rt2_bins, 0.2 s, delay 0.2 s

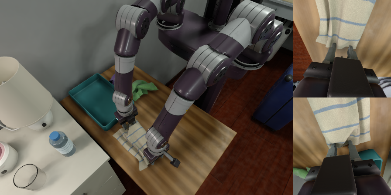R 473 -83 23, -1 -1 -100, 99 -17 -1, 39. L 507 126 22, -1 0 -100, -98 17 1, 40. Base. Camera 706 275 790, -43 -42 -80, -68 73 -2

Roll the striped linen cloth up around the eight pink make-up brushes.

0 129 128 127 128 128 128 149 128 128 127 128 128 128 147 128 128 128
